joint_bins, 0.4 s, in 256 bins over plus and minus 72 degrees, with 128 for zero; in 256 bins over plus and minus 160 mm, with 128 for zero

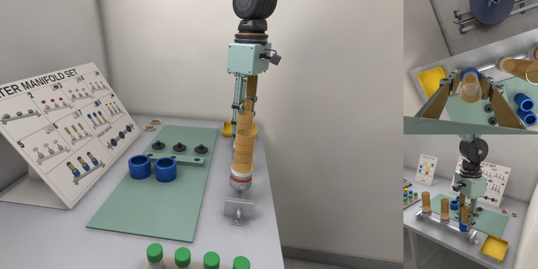R joints 40 39 117 0 24 167, 550 -429 107, 0 0 -100, 45 89 0, 58. Torso joints 147. Camera 582 267 389, 13 -90 -43, -99 -15 2

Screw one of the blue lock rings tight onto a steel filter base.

128 128 128 128 128 128 102 128
